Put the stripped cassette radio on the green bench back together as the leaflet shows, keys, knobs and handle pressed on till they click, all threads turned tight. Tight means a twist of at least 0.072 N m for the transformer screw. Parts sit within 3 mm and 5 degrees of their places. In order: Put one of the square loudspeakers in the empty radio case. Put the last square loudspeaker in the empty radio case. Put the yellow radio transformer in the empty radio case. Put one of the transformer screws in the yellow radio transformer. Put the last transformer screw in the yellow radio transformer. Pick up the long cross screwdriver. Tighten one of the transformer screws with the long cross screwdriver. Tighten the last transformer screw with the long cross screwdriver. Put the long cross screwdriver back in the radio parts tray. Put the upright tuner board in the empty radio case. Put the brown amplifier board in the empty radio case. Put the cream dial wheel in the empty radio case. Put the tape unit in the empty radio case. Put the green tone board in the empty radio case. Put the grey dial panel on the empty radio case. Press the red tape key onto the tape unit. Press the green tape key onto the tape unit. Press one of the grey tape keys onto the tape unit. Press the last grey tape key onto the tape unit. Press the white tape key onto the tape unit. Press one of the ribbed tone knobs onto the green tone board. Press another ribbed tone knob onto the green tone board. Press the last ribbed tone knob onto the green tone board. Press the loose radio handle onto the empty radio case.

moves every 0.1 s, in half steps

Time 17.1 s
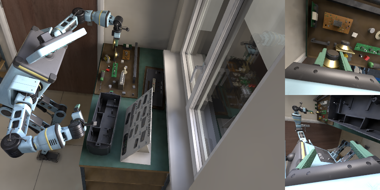C548 R450813475497553585535580452110e379798409 L487839683500600500498500400039e410786692

L465486386
L471486383499502501500
L476486380
L483488378499502501500e534478477
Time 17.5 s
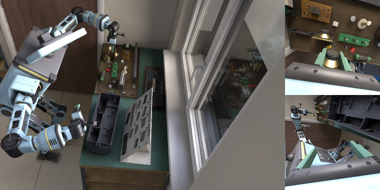C548 R450812475497553585535580452110e379798409 L480836658500600500496500400039e411784691

L489488377e542468468
L493486376499502501500
L496486376
L500486377500504500500
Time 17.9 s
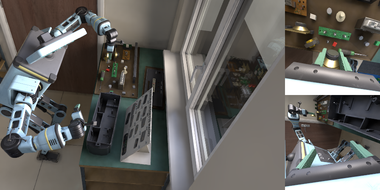C548 R450812475497553585535580452110e379798409 L478833631499600500495500400039e422778683

L502488378e560468436
L503486379
L503486379497502500500
L504486378
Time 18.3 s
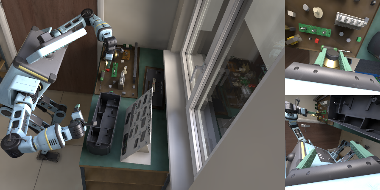C548 R450813475497553585535580452110e379798409 L479831604499600500493500400039e435772667

L503486377500502500500e551476406
L503486377500502500500e545476401
L503486379e538484403
L502488381499502499500e534490399
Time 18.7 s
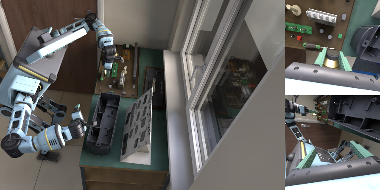C548 R450813475497553585535580452110e379798409 L479828578499600500492500400039e445767646

L503488379500504500500e528492391
L504486378e520496387
L503486379499502499500e513500389
L501492391499502499500e505502398
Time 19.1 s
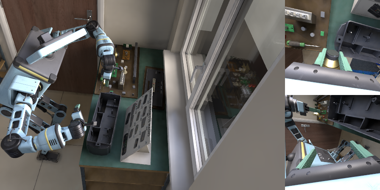C548 R450813475497553585535580452110e379798409 L480825551499600500490500400039e450767622

L502500405
L503516425
L504530442
L503546460499502499500
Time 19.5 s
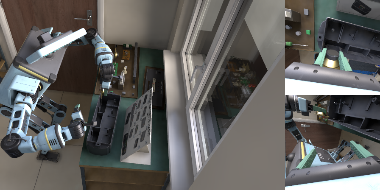C548 R450813475497553585535580452110e379798409 L480828534499600500490500401039e450770604

L501558474
L501554487
L500540494500500500500
L500522500
